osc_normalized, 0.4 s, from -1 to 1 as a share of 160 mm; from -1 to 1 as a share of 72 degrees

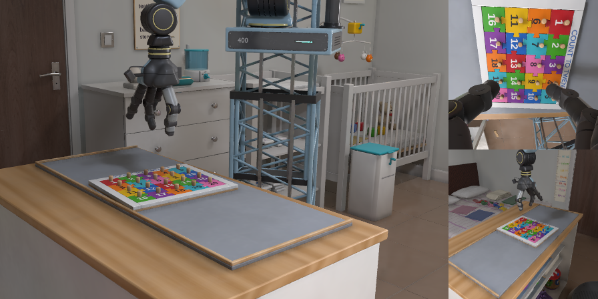R 625 -156 192, 0 0 -100, -59 -81 0, 68, tips 0 -47 176, 30 122 160, 0 45 178, -30 125 157. Base. Camera 1973 451 480, -93 -29 -24, -30 95 1

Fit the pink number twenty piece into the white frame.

[0.083, -0.166, 0.116, 0.000, 0.000, 0.000, -0.37, 0.000, -0.091, 0.001, 0.000, 0.007, -0.005, 0.000, 0.083, 0.001, 0.000, 0.000, 0.000, 0.000, 0.000, 0.000]
